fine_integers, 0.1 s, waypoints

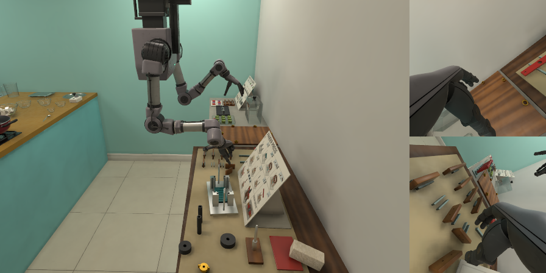R 413 -175 80, 47 -3 -88, 8 100 0, 62, tips 15 8 124, 24 85 125, 5 85 125, -11 40 66, -27 38 60. L 450 280 335, 0 0 -100, -100 0 0, 96, tips 15 12 123, 26 -105 124, 5 -106 125, -16 -106 122, -40 -102 103. Base. Camera 332 -1429 788, -4 91 -41, 100 5 0
41300,-17494,7957,1060,26463,-217,6164,1498,833,12442,2396,8495,12532,500,8498,12522,-1132,4030,6609,-2709,3785,5964,44967,27985,33545,-22215,22212,-3,9600,1502,1200,12308,2592,-10544,12443,500,-10621,12530,-1612,-10639,12166,-3973,-10204,10318,0,0,0

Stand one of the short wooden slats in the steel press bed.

41181,-17154,6910,1263,26550,-280,5661,1498,1183,12442,2346,8146,12532,500,8148,12522,-1151,4023,6545,-2736,3779,5973,44940,27989,33495,-22220,22216,-1,9600,1500,1197,12309,2592,-10542,12444,500,-10618,12530,-1612,-10638,12166,-3972,-10202,10318,1,0,0
